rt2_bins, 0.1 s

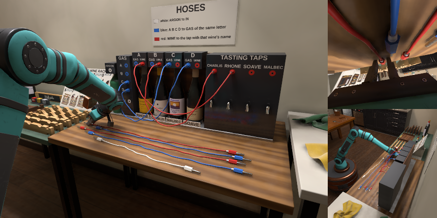R 857 391 15, 2 76 -64, -100 3 0, 24. Camera 99 -403 427, 86 41 -32, 42 -91 -3

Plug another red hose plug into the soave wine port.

0 128 128 128 128 128 128 254
